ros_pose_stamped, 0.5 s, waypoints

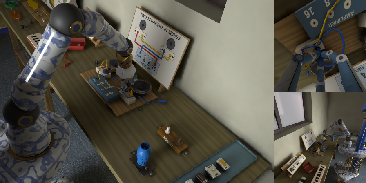R 554 -62 82, 22 6 -97, 93 28 23, 6, tips 0 -10 146, 9 6 146, -9 7 146. Base. Camera -201 -609 850, 64 41 -65, 59 -80 8
pose: {position: {x: 0.5537, y: -0.0622, z: 0.0824}, orientation: {x: 0.594, y: 0.796, z: 0.091, w: 0.073}}
gripper: {position: 0.0056}
thumb: {thumb_x: 0.0000, thumb_y: -0.0101, thumb_z: 0.1462}
index: {index_x: 0.0091, index_y: 0.0059, index_z: 0.1460}
middle: {middle_x: -0.0093, middle_y: 0.0067, middle_z: 0.1464}
base: {forward: 0.0000, left: 0.0000, turn_left: 0.000}

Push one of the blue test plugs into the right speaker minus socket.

pose: {position: {x: 0.5536, y: -0.0621, z: 0.0682}, orientation: {x: 0.595, y: 0.796, z: 0.091, w: 0.069}}
gripper: {position: 0.0000}
thumb: {thumb_x: 0.0000, thumb_y: -0.0052, thumb_z: 0.1442}
index: {index_x: 0.0032, index_y: 0.0018, index_z: 0.1430}
middle: {middle_x: -0.0027, middle_y: 0.0019, middle_z: 0.1432}
